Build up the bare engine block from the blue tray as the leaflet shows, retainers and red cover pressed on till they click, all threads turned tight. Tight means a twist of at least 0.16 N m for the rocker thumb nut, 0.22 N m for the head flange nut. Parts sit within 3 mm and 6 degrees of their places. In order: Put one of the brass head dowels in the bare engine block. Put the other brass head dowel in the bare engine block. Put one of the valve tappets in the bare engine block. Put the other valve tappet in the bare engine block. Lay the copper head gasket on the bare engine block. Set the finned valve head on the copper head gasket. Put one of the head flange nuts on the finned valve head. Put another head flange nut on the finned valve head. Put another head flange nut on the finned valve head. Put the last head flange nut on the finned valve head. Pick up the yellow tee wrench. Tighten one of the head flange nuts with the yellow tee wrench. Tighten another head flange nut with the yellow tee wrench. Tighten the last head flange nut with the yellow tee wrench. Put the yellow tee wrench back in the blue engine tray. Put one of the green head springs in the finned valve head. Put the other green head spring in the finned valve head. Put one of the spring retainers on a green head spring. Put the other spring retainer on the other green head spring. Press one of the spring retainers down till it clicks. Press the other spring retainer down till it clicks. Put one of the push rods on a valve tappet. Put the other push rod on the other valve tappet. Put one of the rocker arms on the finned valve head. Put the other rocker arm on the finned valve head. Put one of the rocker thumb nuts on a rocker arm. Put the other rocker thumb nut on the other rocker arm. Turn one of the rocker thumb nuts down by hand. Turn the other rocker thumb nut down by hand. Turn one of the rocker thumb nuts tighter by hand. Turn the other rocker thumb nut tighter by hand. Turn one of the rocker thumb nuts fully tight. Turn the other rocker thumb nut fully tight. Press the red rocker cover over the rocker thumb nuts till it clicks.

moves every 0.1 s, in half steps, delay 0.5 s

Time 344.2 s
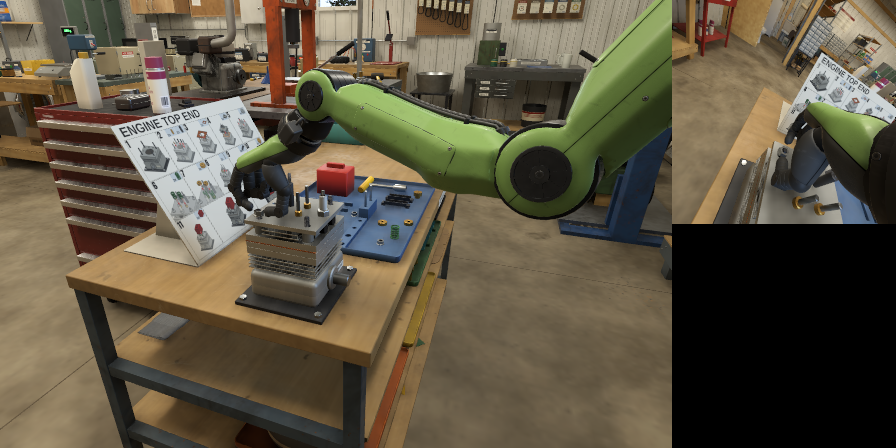C525 R470565403493600500413494549013t517527607i517567608m506543572r490541563e555531352

Rr500500499
hold
Rr500500499
hold
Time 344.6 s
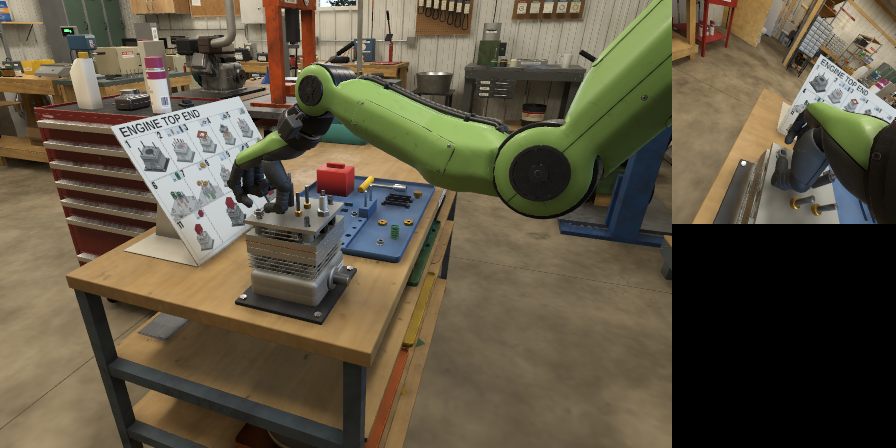C525 R470563403492600500413494549013t517527606i517567608m506543574r490541567e555531352

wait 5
R498472501500498500500
R497444503
R499416509500500500500
R509408514499502498500
R521424525501506497500
R532454536501510496500
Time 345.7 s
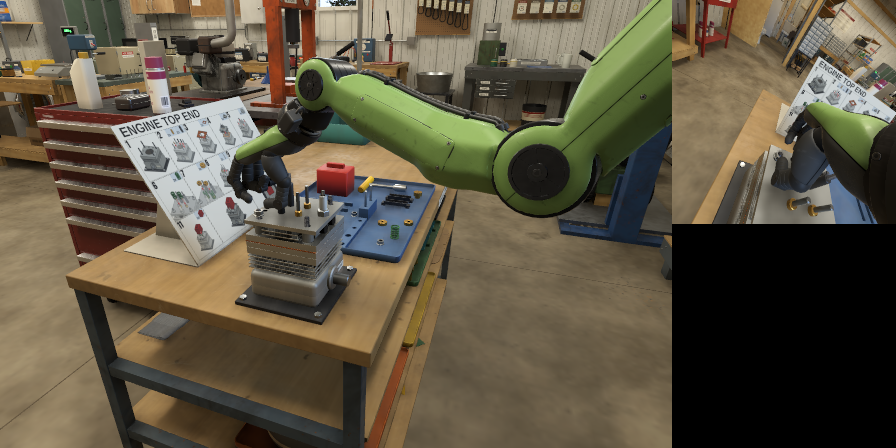C525 R470562403492600499413494549013t517527606i517567608m506543574r490540566e555530352

R545496549503514495500
R554530558504518492500
R560550563504520492500
R563552566504520494500
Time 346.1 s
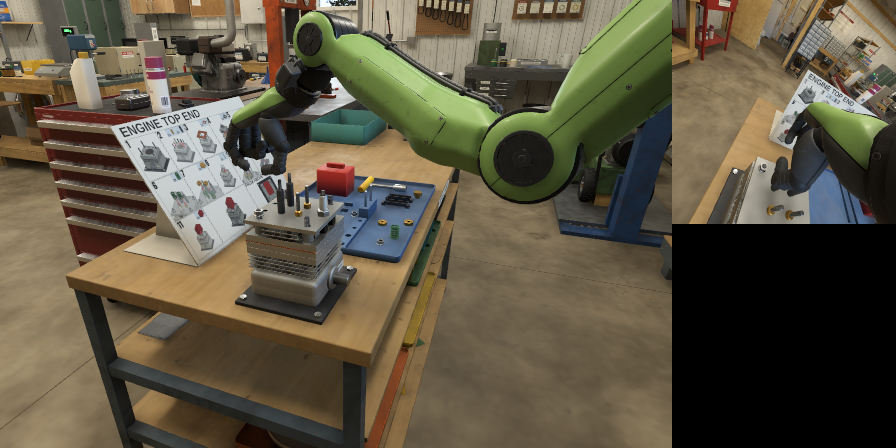C525 R471546405493600500413494549013t517527606i517567608m506543574r490540566e551527355

R567552565506518494500
R571550564506518494500
R574548562506518494500
R577544564506518494500
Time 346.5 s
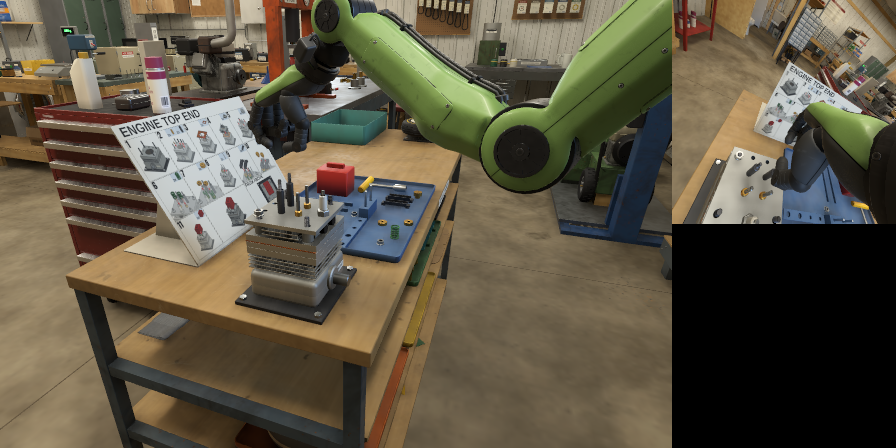C525 R480544414496600502418496557013t517527606i517567608m506543574r490540566e555527362

R578540561508518493500
R578538561508516493500
R577546557509514495500
R570554553509510495500
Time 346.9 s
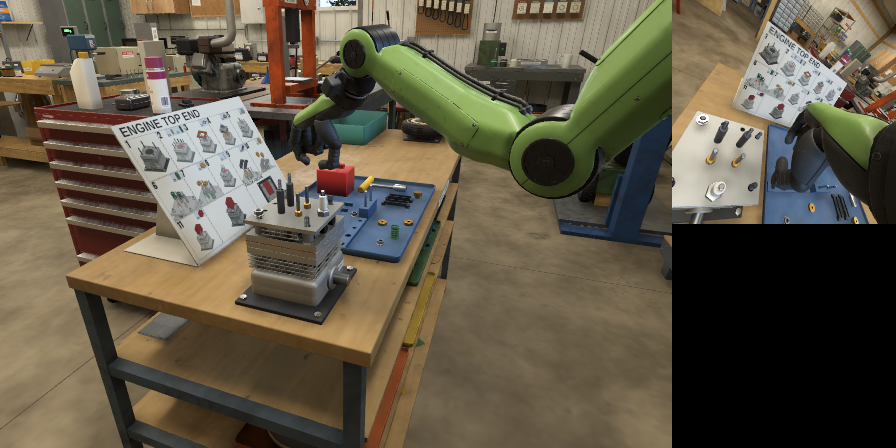C525 R495556430502600506428497569013t517527606i517567608m506543574r490540566e569531369

R556572545507506496500
R540588533505500496500
R527598519504496499500
R519598507502494499500
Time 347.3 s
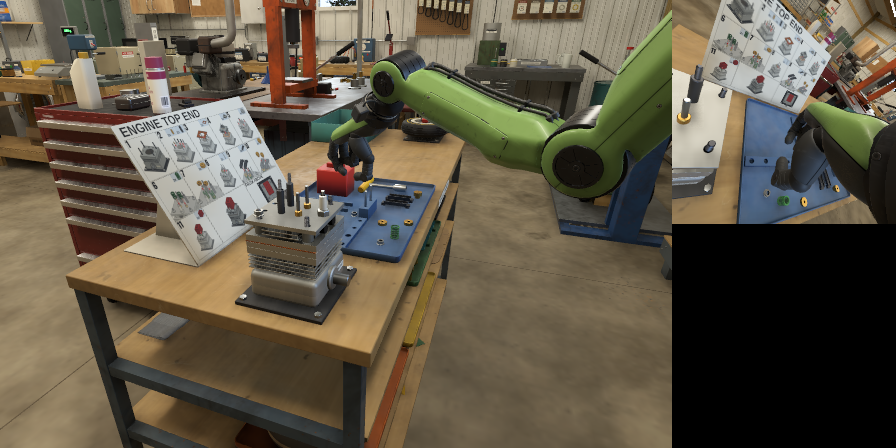C525 R510564441507599510436497577013t517527606i517567608m506543574r490540566e578532373

R512582498502494499500
R507560496
R503530497501498502500
hold
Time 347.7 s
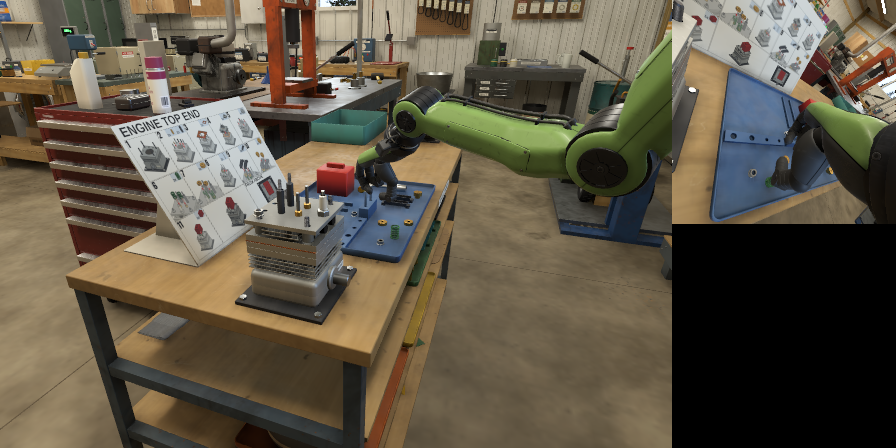C525 R522579451511598515440495580013t517527606i517567608m506543574r490540566e586532375

hold
R500500500
hold
hold
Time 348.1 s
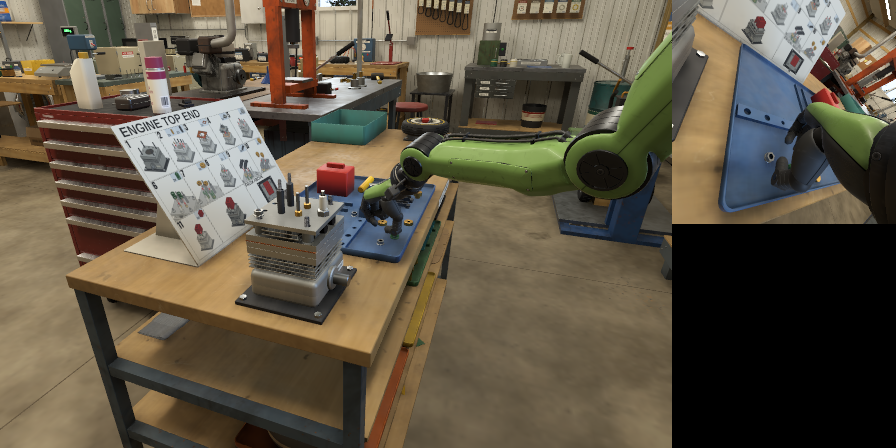C525 R525596452511598516437494577013t517527606i517567608m506543574r490540566e585533374

hold
R497512497500498500500
R496524495499496498500
R499528496499496498500
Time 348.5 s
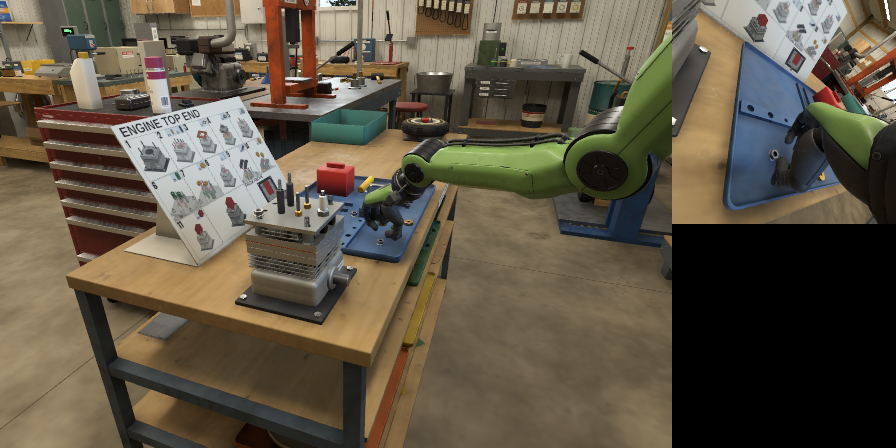C525 R525598451510598516436494577013t517527606i517567608m506543574r490540566e585533374

R500522500
R500514500
hold
hold
R499500498
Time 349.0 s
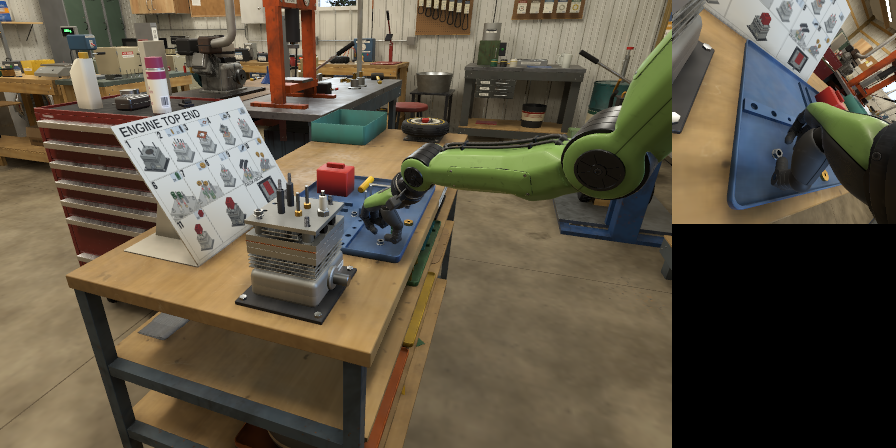C525 R525601451510598516435494576013t517527606i517567608m506543574r490540566e584533374

hold
hold
Rt500505500i500494500
hold
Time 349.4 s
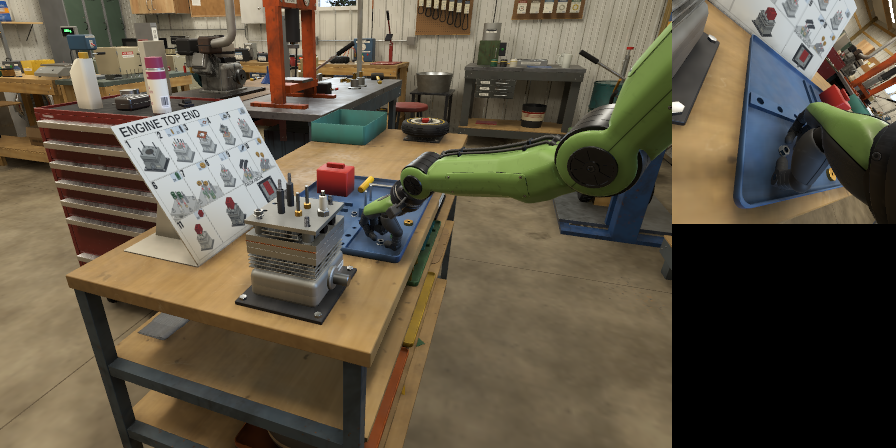C525 R525604451510598516435494575013t517527606i517567608m506543574r490540566e583532374

Ri501494499
Ri501494499
Rt500501500i501494500
Rt500499500i500499500
Rt500500499i500499499r500500499
Rt501503498i501498498m500500497r500500497
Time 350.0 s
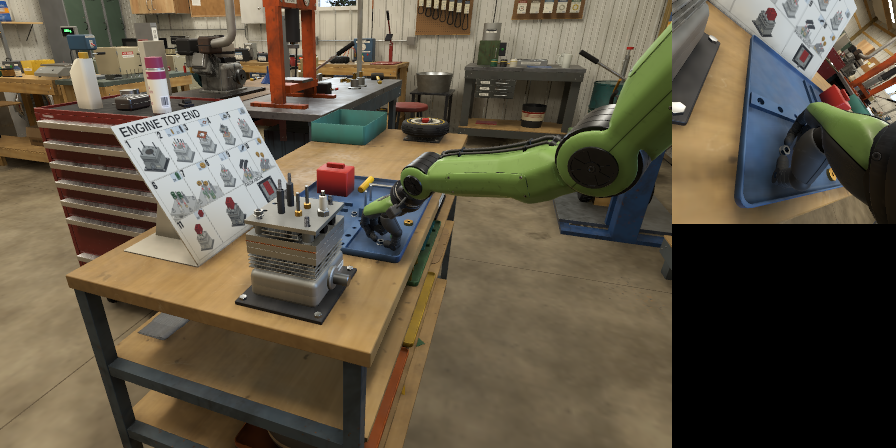C525 R525604451510598516435494575007t517531606i518563609m506543574r490540566e583532374

hold
Rt500504498i500496498m500500497r500500497
Rt500502499m500500497r500500497
Rt500501499i500497499m500500497
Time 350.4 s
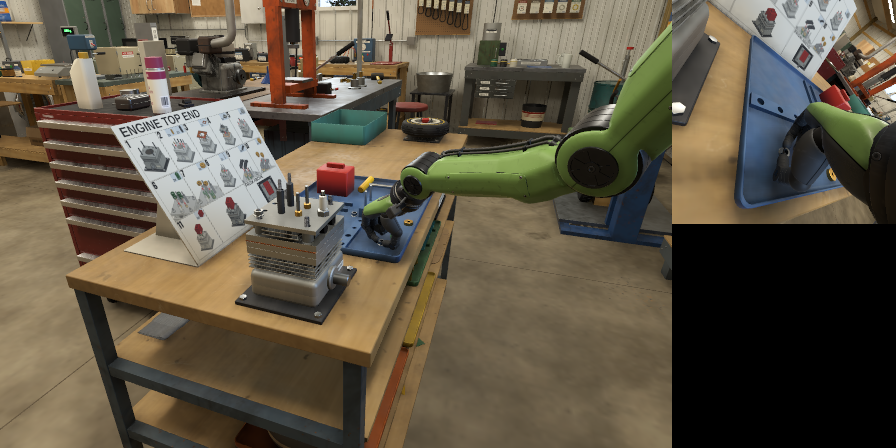C525 R525604451510598516435494575005t517531607i518558609m506543574r490540566e583532374

Rm500500497r500501498
Rm500500499
hold
R500496500
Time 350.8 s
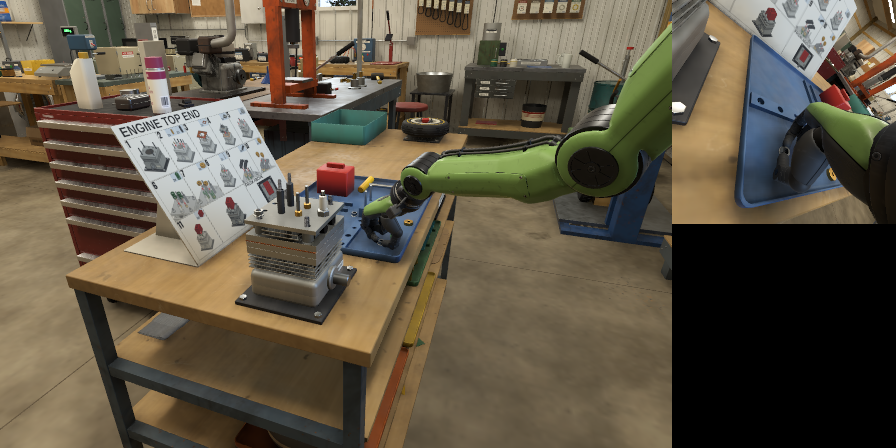C525 R525604451510598516435494575004t518533606i519559608m506543571r490540563e583532374

R500488500
R500476500
R500466500500502500500
R500470500
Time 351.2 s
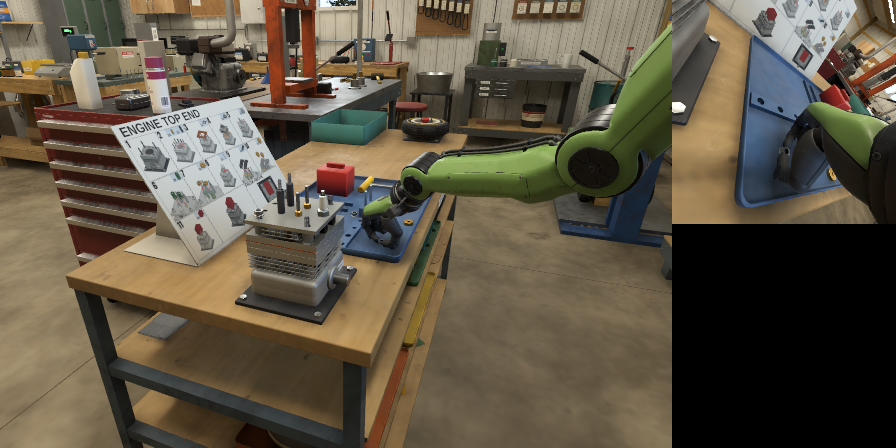C525 R525604451510598516435494575004t518532606i518559608m507544567r490541560e583532374

R500484500500502500500
hold
hold
hold
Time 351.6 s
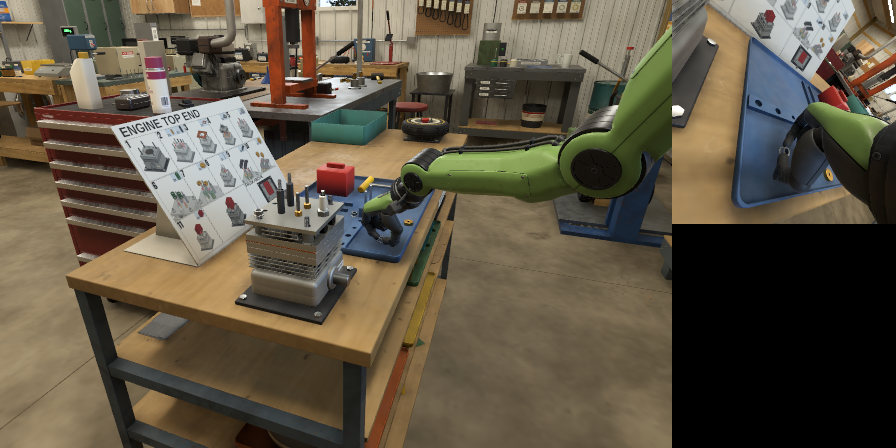C525 R525601451510598516435494576004t518532606i518559608m507544568r490541560e584533374

hold
R492476494
R479450486500498500500
R461434469500492500500
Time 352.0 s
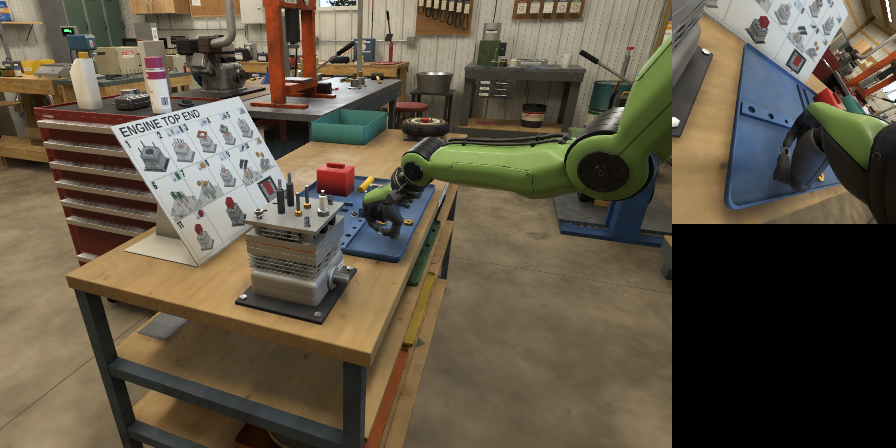C525 R525597451510598516436494576004t518532606i518559608m507544568r490541560e585533374

R445430452497486499500
R438430444497482499500
R437432440499480498500
R442432437498480501500i501496499
R446428435498480501500t500502499
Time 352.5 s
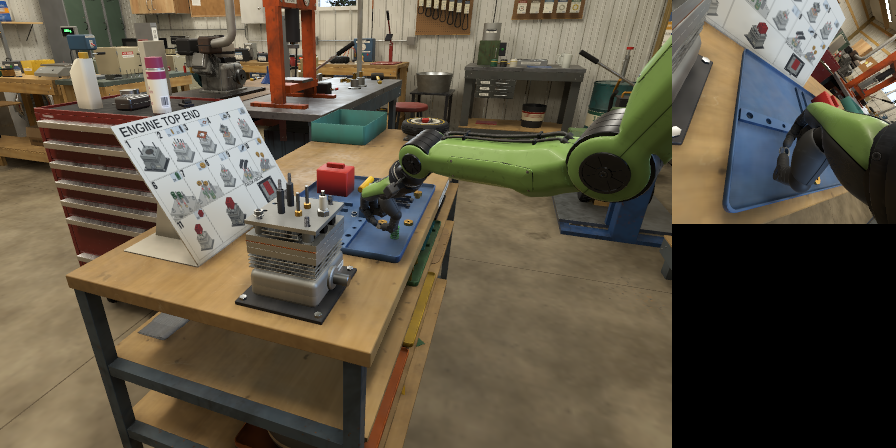C525 R522590449510598516435494576004t518532606i518559608m507544568r490541560e586534372

R453426433500480500500i501496498m500501499r500501499
R460430433500480500500t500503498i500496498m500501498
R467444437500480500500r500501498
R477462447500484500500m500500498
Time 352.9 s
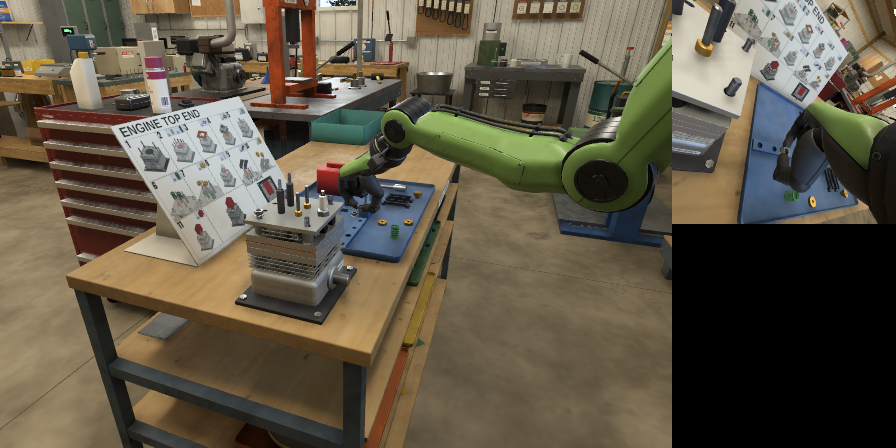C525 R511577439509598517427495568004t518532606i518559608m507544568r490541560e581535368

R487494464500490500500
R492520482500494500500t500501498i501497498
R496522493t500501499m500500502r500499501
Rr500499502
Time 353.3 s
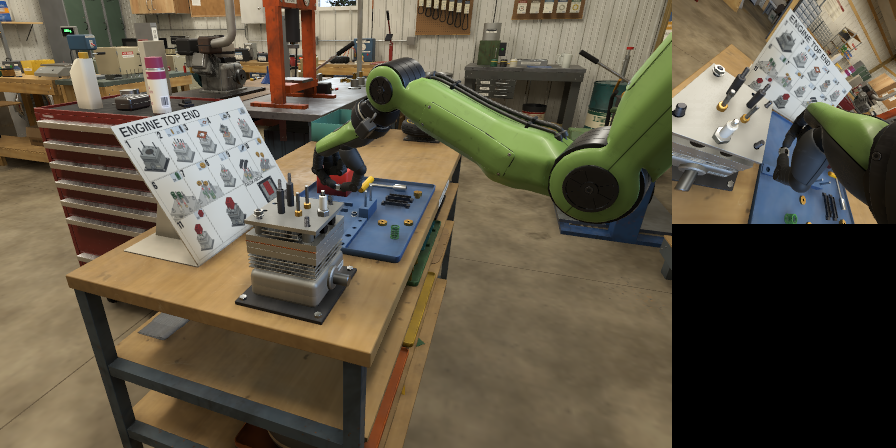C525 R501562425506598518417495556004t517532607i519558608m506544567r490542559e575536362

R500502500i500497499m500500502
hold
hold
hold
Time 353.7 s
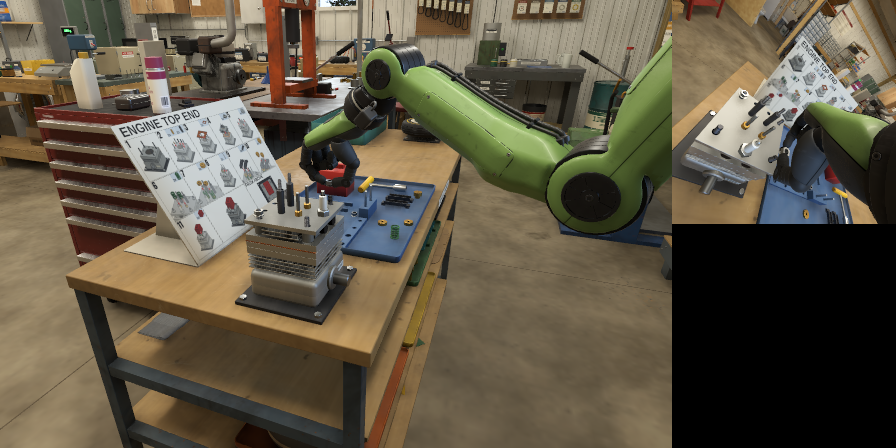C525 R498559417504598519413495548004t517533607i518559608m507544565r490542558e573537357

R503508503
R506514506503502501500
R504512505
hold
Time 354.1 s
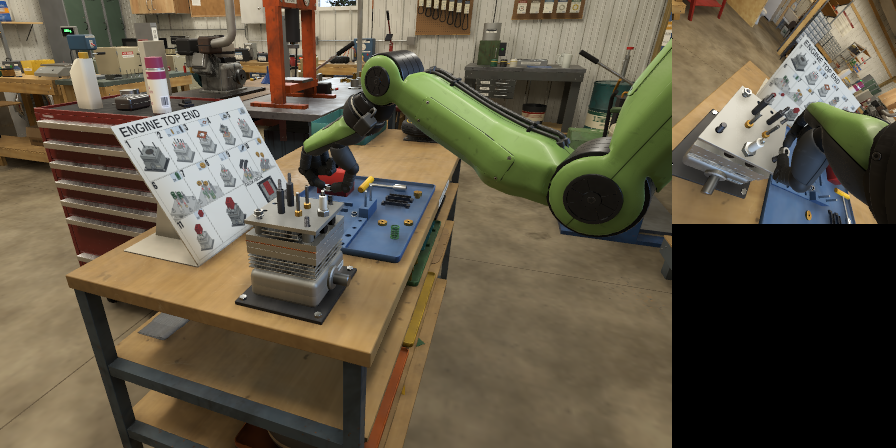C525 R497560417504598519412495548004t517532607i518558608m507544567r490541560e573537357

R500500500
hold
hold
R499502503
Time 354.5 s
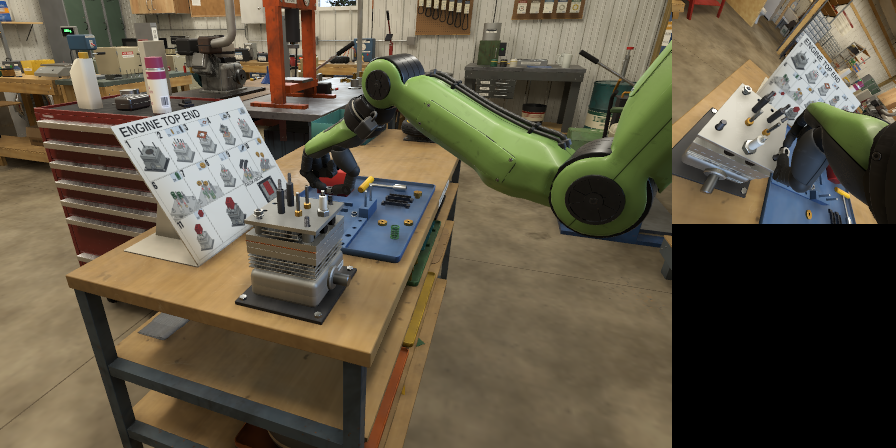C525 R498562418504598519413494549004t517532607i518558608m507544567r490541560e574538357

R499506503499500498500
R499508503
R500508500
hold
hold
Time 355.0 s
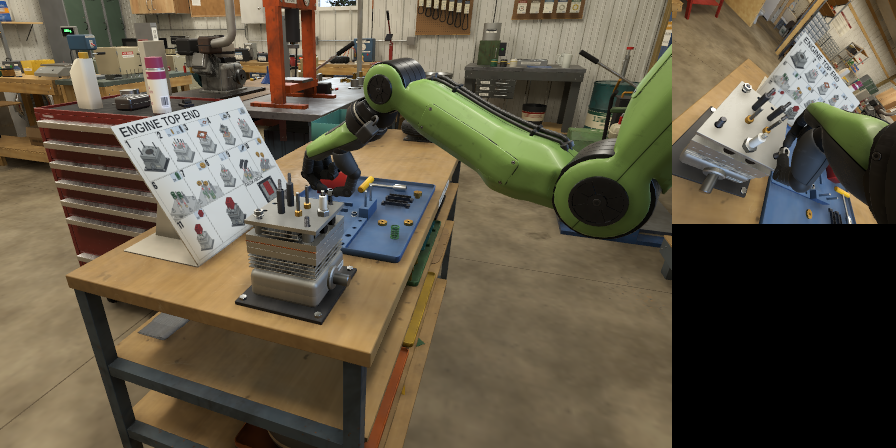C525 R498563418504598519413494549004t517532607i518558608m507544567r490541560e574538357

hold
hold
hold
hold
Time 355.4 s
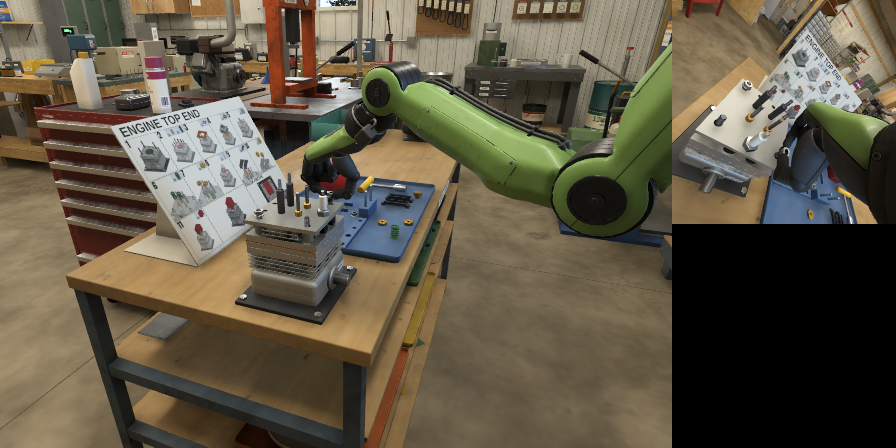C525 R498564418504598519413494549004t517532607i518558608m507544567r490541560e574538357

R499500498
hold
hold
hold
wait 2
